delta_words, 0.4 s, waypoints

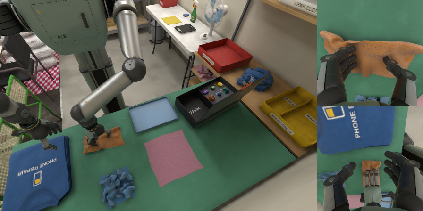R -508 662 280, 0 100 0, -36 0 93, 69, tips 0 -45 145, 23 42 147, 0 42 147, -23 42 147. L -337 802 344, -2 100 0, 93 2 37, 64, tips 0 41 144, 23 -40 146, 0 -41 146, -23 -40 146. Base. Camera 820, 0 81 59, 100 0 0

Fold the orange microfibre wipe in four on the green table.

R right 0 open 1t500500500i500500500m500500500r500500500 L down 3 tipaway 0 close 21t500488499i500509500m500508500r500508500 B500500500
